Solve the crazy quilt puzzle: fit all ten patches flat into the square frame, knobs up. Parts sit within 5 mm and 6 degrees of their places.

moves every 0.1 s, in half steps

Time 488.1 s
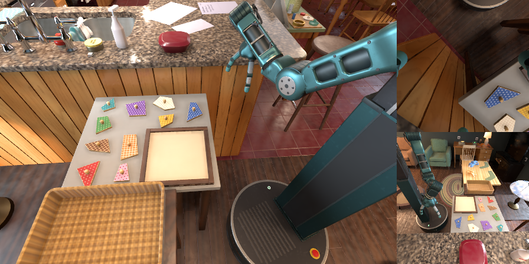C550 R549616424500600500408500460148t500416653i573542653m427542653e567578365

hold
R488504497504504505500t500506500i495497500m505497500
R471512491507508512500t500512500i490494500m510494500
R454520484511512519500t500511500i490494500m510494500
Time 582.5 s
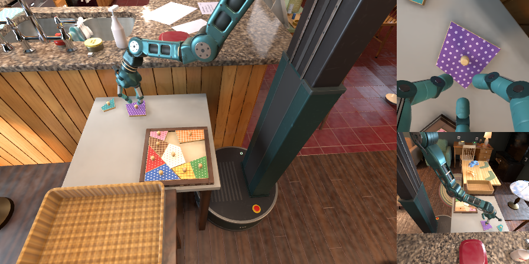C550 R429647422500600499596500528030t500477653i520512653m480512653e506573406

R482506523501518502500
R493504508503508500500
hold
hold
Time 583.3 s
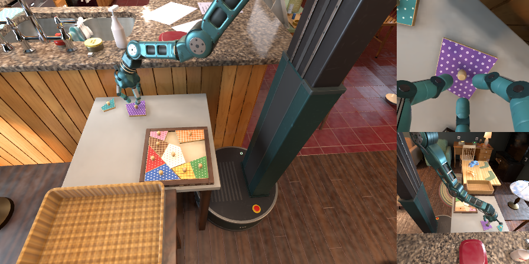C550 R427651425500600500598500520030t500477653i520512653m480512653e502571407

R499536498t500503500i498499500m503498500
R499534498t500505500i496497500m505497500
R500528500t500505500
R501520502t500505500i495497500m505497500
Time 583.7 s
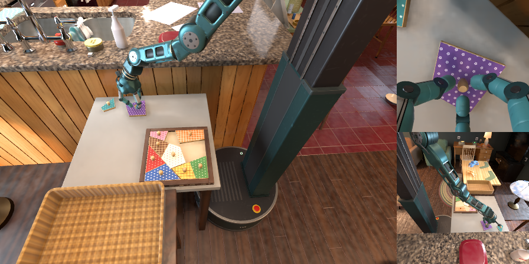C550 R426658425500600500598500520023t500480653i518510653m483510653e497568409

R503512500t500505500i495497500m505497500
R500506500t500505500i495497500m505497500
Rt500505500i495497500m505497500
Rt500500499i497499500m501499500
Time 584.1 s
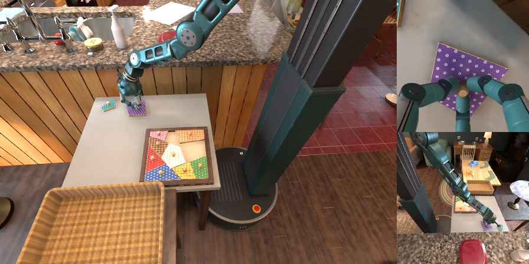C550 R427660425500600500598500520013t500485653i513507653m487507653e496566410

Rt500506497i492495495m509495495
Rt500512493i485491489m516491489
Rt500512494i485492490
R500496500m514492491
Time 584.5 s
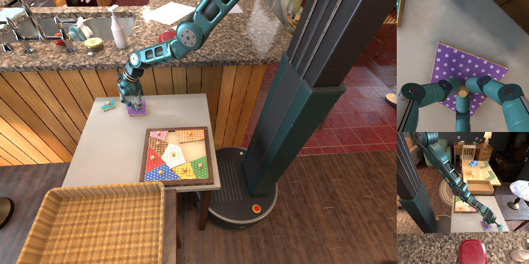C550 R427660425500600500598500520009t500487652i511507652m489506652e496567410

R499478498i486492492
R502460496500498500500
R513448488500490500500
R531444475500480500500t500511494i485491491m515491491
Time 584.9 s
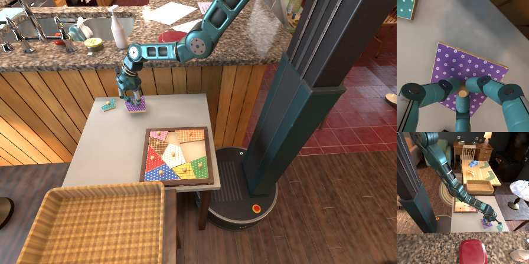C550 R429651423500600500597500526009t500487652i511507652m489506652e503572407

R554460455500468500500t500513494i483490490m517490490
R569480439500456500500t500515493i482489488m519489488
R578492430499450498500t500515492i481489487m520488487
R580498429499450498500
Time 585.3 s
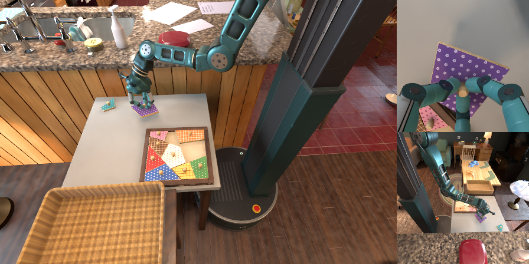C550 R444646410499600501583500555009t500487652i511506652m489506652e519579400

R580502429499448498500
R580502429499448498500
R578502430499448498500
R578502430499448498500
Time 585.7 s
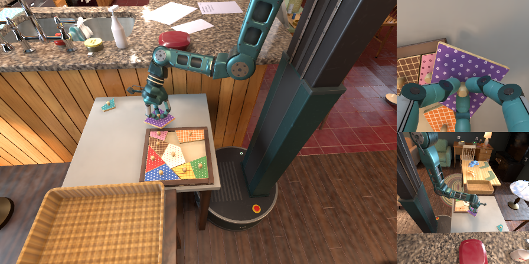C550 R459647397499600501560500580009t500487652i511506652m489506652e534583394

R581502431499450498500
R580502429499450498500
R578502430499450498500
R579500432499450498500
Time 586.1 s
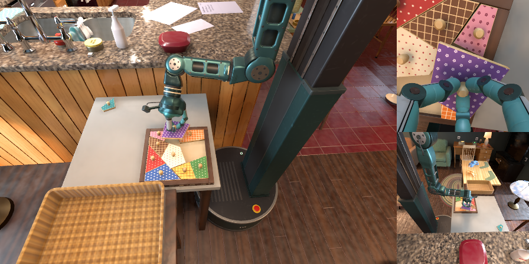C550 R479647379500600501520499598009t500487652i511506652m489506652e547583392

R578500433499450498500
R571504438499454498500
R558514447499462498500
R545522460497470500500
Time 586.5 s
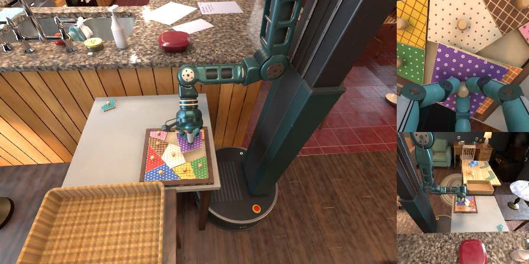C550 R494649367499600501487499599009t500487652i511506652m489506652e556582394

R527530475497482500500
R512530489
R503518498499498498500
R500506500
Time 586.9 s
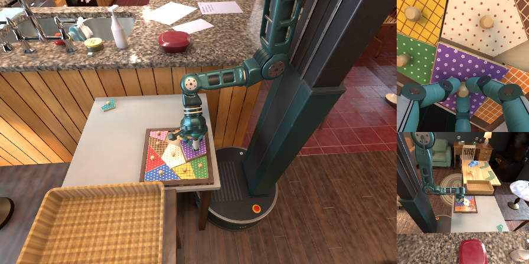C550 R497654365500600500481500598009t500487652i511506652m489506652e557582395

hold
hold
R500504500499502498500
R499506498
R497506500497500500500
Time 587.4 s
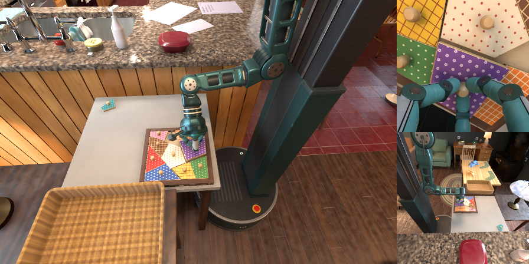C550 R496654365501600500482501598009t500487652i511506652m489506652e556582394

R500506500
R500506500
R502506499
R500506500
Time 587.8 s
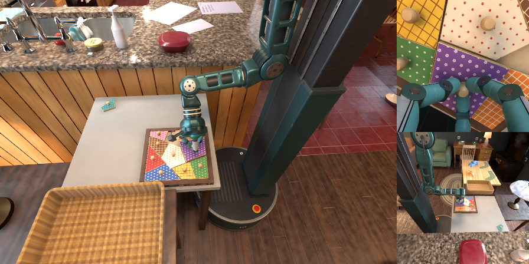C550 R496656364501600498482502598009t500487652i511506652m489506652e556582394

R500508500
R500506500
R501504502
R502504503
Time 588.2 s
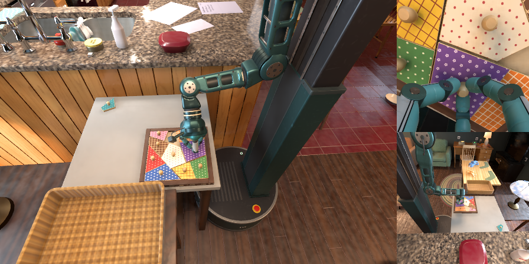C550 R496657365501600498482502598009t500487652i511506652m489506652e556582394

R501504502
R501504502
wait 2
Rt500511494i485491491m515491491
Rt500504498i495497497m505497497
Rt500499500i501500500m499500500
R502502499t500499500
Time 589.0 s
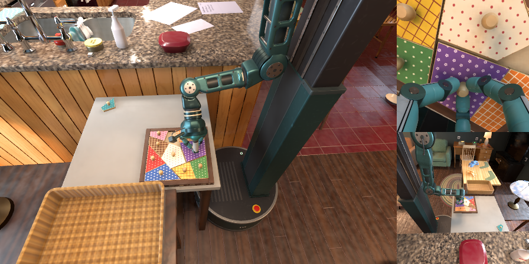C550 R497658365500600498482502598012t500486652i513507652m488507652e556582394

Rt500498500i501501500m499501500
Rt500498500i501501500m498501500
Rt500495500i504502500m495503500
Rt500496500i505503500m494504500
